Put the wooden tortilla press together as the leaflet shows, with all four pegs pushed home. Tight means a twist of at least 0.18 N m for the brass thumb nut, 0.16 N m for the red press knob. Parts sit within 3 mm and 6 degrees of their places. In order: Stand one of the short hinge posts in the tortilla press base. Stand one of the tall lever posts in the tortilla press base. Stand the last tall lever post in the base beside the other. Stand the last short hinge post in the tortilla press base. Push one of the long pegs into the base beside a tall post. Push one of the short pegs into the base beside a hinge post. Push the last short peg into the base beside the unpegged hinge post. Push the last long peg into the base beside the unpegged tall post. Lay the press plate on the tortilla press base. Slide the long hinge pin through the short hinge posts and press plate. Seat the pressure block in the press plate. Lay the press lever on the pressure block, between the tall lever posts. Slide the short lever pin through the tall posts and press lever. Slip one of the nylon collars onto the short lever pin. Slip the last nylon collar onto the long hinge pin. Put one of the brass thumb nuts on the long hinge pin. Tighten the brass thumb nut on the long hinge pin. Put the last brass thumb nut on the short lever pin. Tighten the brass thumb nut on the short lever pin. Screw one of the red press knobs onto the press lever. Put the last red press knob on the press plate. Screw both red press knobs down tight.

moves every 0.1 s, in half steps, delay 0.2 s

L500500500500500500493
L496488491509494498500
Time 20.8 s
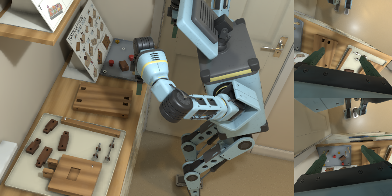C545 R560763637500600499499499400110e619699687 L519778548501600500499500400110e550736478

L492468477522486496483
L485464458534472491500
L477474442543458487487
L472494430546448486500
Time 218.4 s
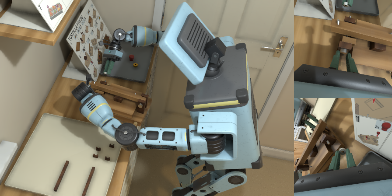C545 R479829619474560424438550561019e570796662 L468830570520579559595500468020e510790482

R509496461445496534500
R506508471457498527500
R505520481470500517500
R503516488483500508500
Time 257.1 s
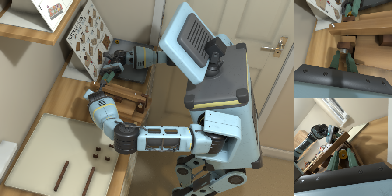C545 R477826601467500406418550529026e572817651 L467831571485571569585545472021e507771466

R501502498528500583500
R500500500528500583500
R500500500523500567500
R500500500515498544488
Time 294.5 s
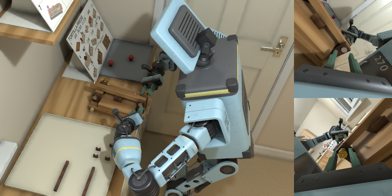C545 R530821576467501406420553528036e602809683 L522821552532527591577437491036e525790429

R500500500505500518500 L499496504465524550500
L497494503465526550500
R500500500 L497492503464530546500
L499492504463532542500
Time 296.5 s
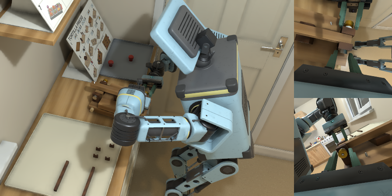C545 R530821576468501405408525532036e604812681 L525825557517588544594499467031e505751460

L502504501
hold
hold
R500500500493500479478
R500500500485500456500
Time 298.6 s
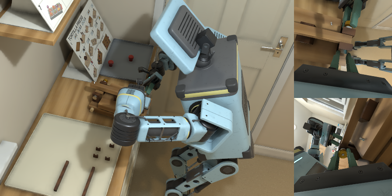C545 R530821576468501405450585518027e600807684 L525825557517588544594499467020e505751460

R510496532504500501500 L499490498500500500516
R510488553513502506500 L497464489
R505480555524500509500 L497442482
R495474534535498510500e499426525 L497434482
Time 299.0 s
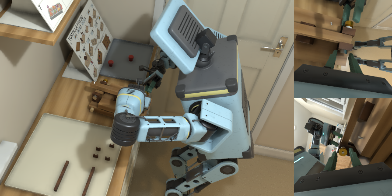C545 R531821580468503405450585519038e603804686 L525824557517588544594499467036e505751460

R483470516540498511500e485442517 L496434486
R478468512542496512500e476454510 L496432491
R477466514544494513500 L499422498
R477466514546492513500 L502414501e518462495
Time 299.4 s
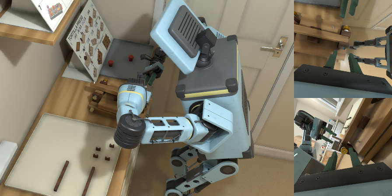C545 R531815589467523408444573538038e604789691 L524810554516588544594499467036e509745454

R475462516551490512500 L502404501e520458495
R472456519555488511500 L500394500e521458498
R469452522557484510500 L500404500
R469452522560480509500 L502424501
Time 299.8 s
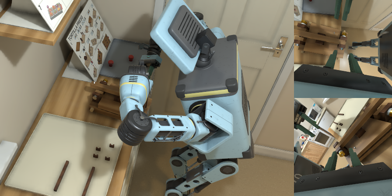C545 R526808591469547417435554554038e596782692 L524794553516588544594499467036e514737452

R471450521559476506500 L499454502
R473450521557474504500
R478456519548476501500 L500500500
R484464514538480498500e435454465
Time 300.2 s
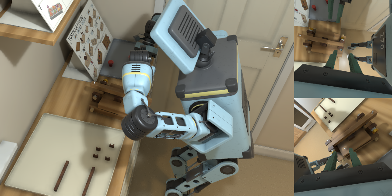C545 R519796597475579445423518561038e574778687 L524774553516588544594499467036e517731452

R493480509523488498500
R499492504
R500502500502498499500
hold
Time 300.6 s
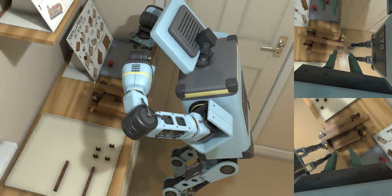C545 R515788600481592466415501552038e560770680 L523774553516588544594499467036e517731452

hold
R500500500
B500503495
B501510486
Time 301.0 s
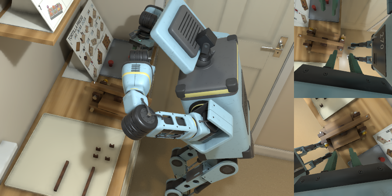C545 R515788600482593467414501551038e559769679 L524774553517588544594499467036e517731452

B502518475
R499500496500500500500 B502524466
R499500496 B502528459
B503530456
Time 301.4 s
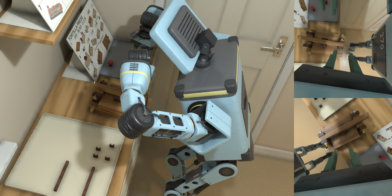C545 R517788600480593468416501555038e564769677 L523774553518588543593499463036e512731452

B503530456
B503528460
B502523466
B501516476
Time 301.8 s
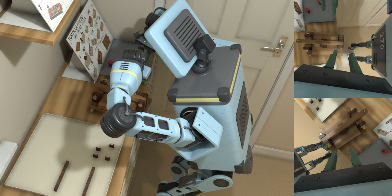C545 R521788599476593471424501565038e578770670 L521774551524588540587499451036e497731453

B501508487
hold
hold
hold
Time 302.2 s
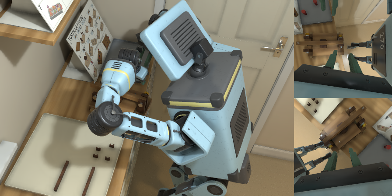C545 R523788598474593473430501571038e586770664 L519774550527588539583499444036e487731454

hold
hold
hold
hold
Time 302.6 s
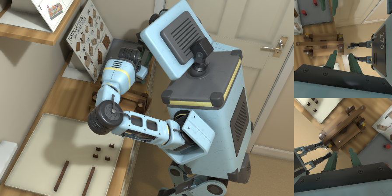C545 R523788598474593472430501571038e586770664 L520774551527588538583499444036e488731455

R497514526502508494500 L481510486504506507500
R491528554501518490503 L458522472508514515500
R484540577500528485500 L437532457511520520500
R482548593503534482500 L427538450512524524500
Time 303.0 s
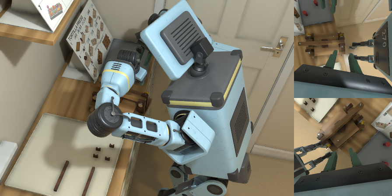C545 R523791602476593474433503574038e586770665 L517775549525589539581503441036e487732453

R482552599505536481500 L424540447511526528500e509544432
R484552599505536483504 L423538449511526528500e515540433
R484552599504536485500 L435532457508522523500
R484552601506536485500 L452526465505516518500
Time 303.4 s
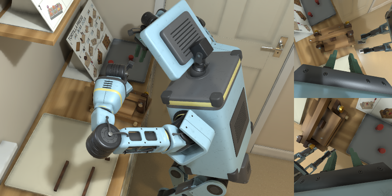C545 R519801623483597481455509589045e592773666 L500784538516588544566524429036e488742439

R484552599509536484500 L474514482503508511500
R482550599508536486504
R482552599510536488500 L500500500
R483552597510536488500
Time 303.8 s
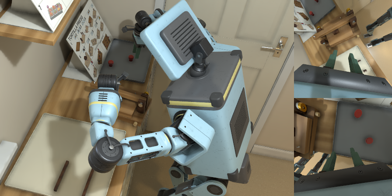C545 R515813645491599489482509598049e594776666 L492788532510588546556533424036e490749430

R483552589510534488500e477504493
R484552579511530491500
R489546555507520496500
R494540529504510499500
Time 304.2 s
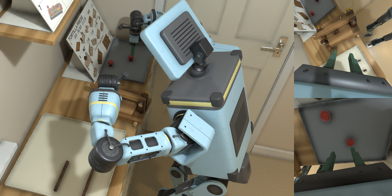C545 R512824666498600497509503600049e590778665 L492788532510588546556533424036e490749430

R497522512502504499500
R498506501
hold
hold
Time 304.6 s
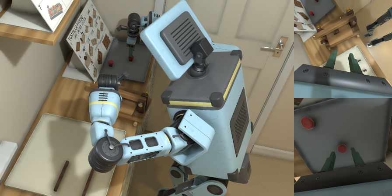C545 R511831672501600499517500599049e587780664 L492788532510588546556533424036e490749430

R499518496501500502500
R500536494
R501542496
R500538500500500500492
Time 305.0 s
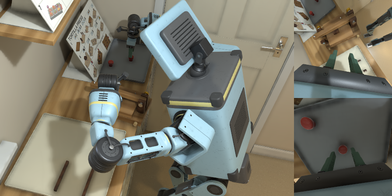C545 R511834671500600500517500599049e588781664 L492788532510588546556533424036e490749430

R500526500
R500510500500500500460
R500504500500500500460
hold
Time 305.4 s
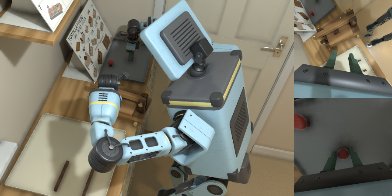C545 R511841671500600500517500599034e588784664 L492788532510588546556533424036e490749430

R500504500
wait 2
R501480498
R497454495500502500500
R486434475500516500500
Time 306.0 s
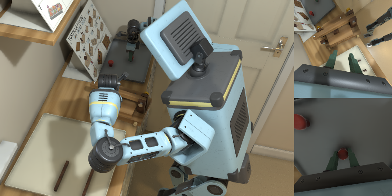C545 R511841671500600500517500599030e588784664 L492788532510588546556533424036e490749430

R475432449500530500500
R461446425500542500500
R451462409500552500500
R447470402500558500500
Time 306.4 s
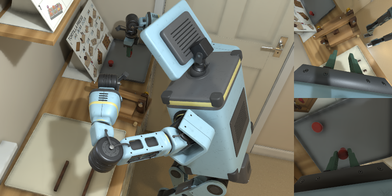C545 R507827663499600500532500595030e585780663 L492788532510588546556533424036e490749430

R447472402500558500500
R449472402498558499500e434488462
R449470402498558501500
R447472402499558502500
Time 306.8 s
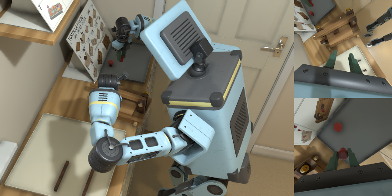C545 R495820641500600500569500572030e571779657 L492788532510588546556533424036e490749430

R447472402500558500500e434474448
R447470400500558500500e435464442
R449470402500558500500e438472434
R449472402500558500500
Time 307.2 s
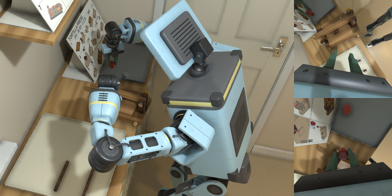C545 R484814620500600500593500536030e556775647 L492788532510588546556533424036e490749430

R449474402499558502500
R450476405499556502500
R454484412500552500500
R466500436500538500500
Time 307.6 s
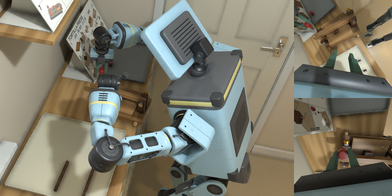C545 R472808598500600499600500492030e542769631 L492788532510588546556533424036e490749430

R479516463499522502500
R490516485499510502500 L499500502
hold
hold
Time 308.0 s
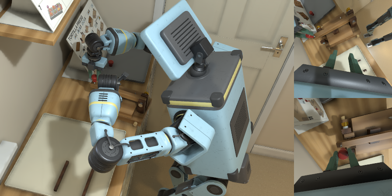C545 R466808585500600499595499468030e535768616 L492788532510588546556533424036e490749430

hold
R500506508
R501512517501502498500
R501514517
R499512510
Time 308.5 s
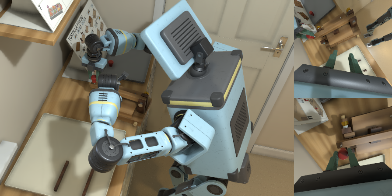C545 R465809586500600499594500467030e535768616 L492788532510588546556533424036e490749430

R499510504
R500508500
R500506500
hold
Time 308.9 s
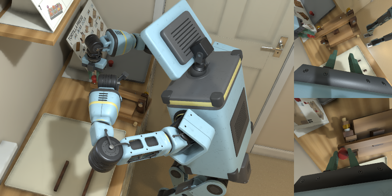C545 R465812588501600499594499466030e535770617 L492788532510588546556533424036e490749430

hold
hold
R500504500500498500500
R500508500
hold
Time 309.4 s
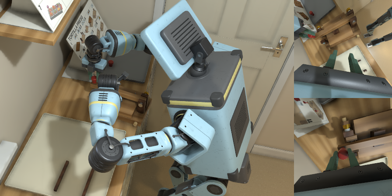C545 R465813588501600499594499466030e535770617 L492788532510588546556533424036e490749430

R500500500500500500500
R500500500
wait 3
R500500500500500500510
R500500500500500500503
R500498500500500500512 L499500504498500499500
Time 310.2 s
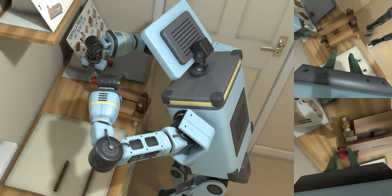C545 R466814588501600499594498467030e535771617 L492788532510588546556533424036e490749430

R500484500 L489506524492494498500
R500470506500494500505 L478512548487486496504
R507472533500476500500 L468518570481478495500
R514482562500456500500 L461522585477474493504
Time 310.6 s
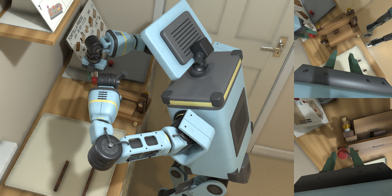C545 R466812588501600499594498467044e535770617 L491789534510589544557531424036e489748433

R519502578498444499500 L459522592476472495500
R522520583498438499500 L457522592476470497500e489474628
R522528585500436500503 L458520590478470498500e500478633
R522526583500438500500 L458518590477470500505
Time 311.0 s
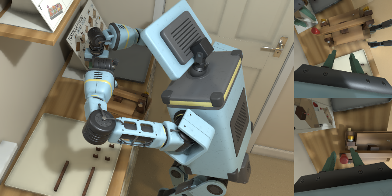C545 R468808597501600499600499490045e539768625 L484793549508594532570518431043e482743457

R521526581500438500500 L458520588479470502500
R521526581500440500500 L459520586479470502500
R520526576500442500500 L464522577481474503500
R519522572500446500500 L468524568484478504500
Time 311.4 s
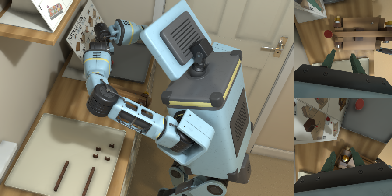C545 R473814616501600499593499537048e546771636 L475797569504599516584505446048e483740487

R519522574500444500500 L475526553489482503500
R519526578500440500500 L482532534493488502503
R520530583500438500503 L489526518495494503500
R520534583500438500500 L496512507
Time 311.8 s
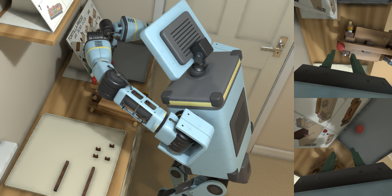C545 R477820635501600500564500577048e553773644 L467803587501600501593499464048e491747512

R518536568500448500500
R513538543500466500500
R506530523502482501500
R502514507
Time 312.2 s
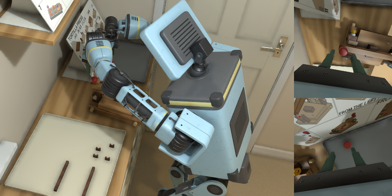C545 R482827652501600500524500597051e558776649 L466807589500600499594499466051e493750517

hold
hold
R498518501 L500512500
R496536501498500501500 L501526498502498499500
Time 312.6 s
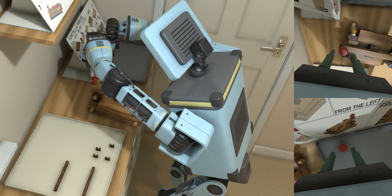C545 R483831655500600500517500599051e559778649 L466807589500600499594500466051e493750517

R498546501 L501536498
R498540501500500500491 L498534499502498501490
R500526500 L500522500
R500510500500500500460 L500508500500500500460
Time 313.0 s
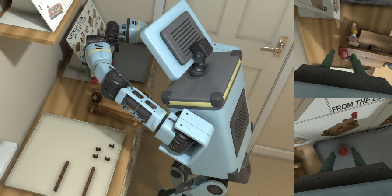C545 R482838655500600499517501599051e559781649 L466812589501600500594499467051e492752516

R500502500500502500460 L500504500500500500460
R500504500
R500504500500500500500
hold
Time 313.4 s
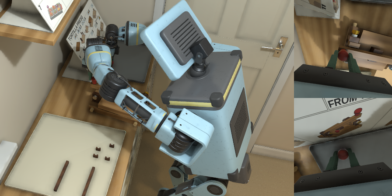C545 R482841655500600499517501599030e559782648 L466815589500600500595500467030e492753515

hold
R500478500
R504452495500496500500
R516434471500482500500
R533438443500466500500
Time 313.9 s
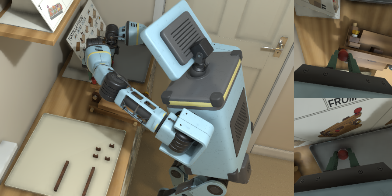C545 R482840655500600499517500599030e559782648 L466815589501600501595500468029e491753515

R546452419500452500500
R555472401499442498500
R557480395499438498500
R559482394499438498500
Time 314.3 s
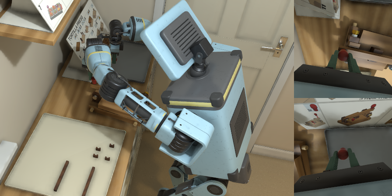C545 R487828647499600500499500600030e565777654 L466815589501600501595500468029e491753515

R559480394499438498500
R559480394499438498500e498490499
R557480394499438498500e488488492
R557482394499438498500
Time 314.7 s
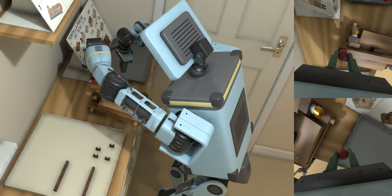C545 R500823624499600500454499589030e569776656 L466815589501600501595500468029e491753515

R556486397499438498500
R553492407499444498500
R539508430499458498500
R523522457499476498500
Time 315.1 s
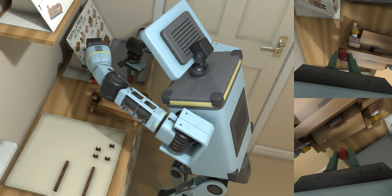C545 R514818598500600500415500553030e566775654 L466815589501600501595500468029e492753515

R510518480500488500500
R502506494500496500500
R500500500
hold
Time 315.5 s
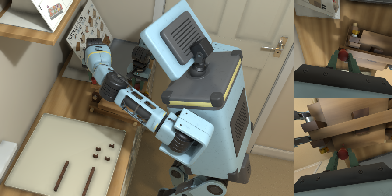C545 R520821587501600500406500533030e562777651 L466815589501600501595500468029e492753516

hold
hold
R494504492499500502500
R488508484
R487512486499502502500
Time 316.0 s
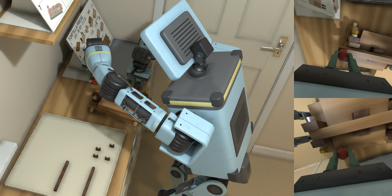C545 R521821587501600500406501533030e562777651 L466815589501600501595500467029e492753515

R490512491
R495510495499500502500
R499510498
hold
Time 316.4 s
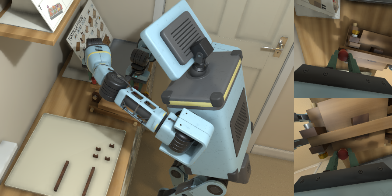C545 R518823585500600500406500534030e559778649 L466815589501600501595500467029e492753515

hold
hold
R500504500500484500500 L500504500500486500500
R500506500500468500500 L500504500500470500500
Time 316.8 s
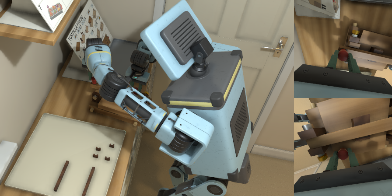C545 R518824584499600500406499534030e559779649 L466815589501600501595500467029e492753515

R499506502501464498500 L502504501500464500500
R499506502501464498500 L502504499500462500500
R500504500502464501500 L502504499499460498500
R500504500501472502508 L502504499499464498508
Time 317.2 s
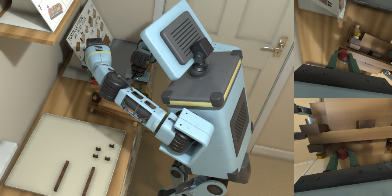C545 R518825584499600500401500515030e560779649 L466815589500600501599500484030e492753515

R500504500500500500500 L504504499500496500500
R500502500498538499500e500498500 L504502499500534500500
R500502500498576499500 L504502499498570499500
R500502500499598502500 L504502499498592499500
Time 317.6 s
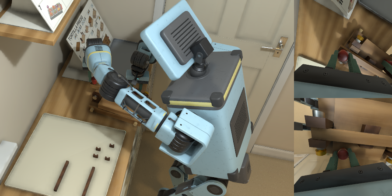C545 R518825584499600500400499501031e559779649 L466815589500600501600500501031e491752515

R500502500499608502500 L504502499499600498500e500504500
R500502500498610499500 L502502499499602498500
R500502500498610499500 L502502499498604499500
R500502500499610502500e500502500 L502502499498604499500
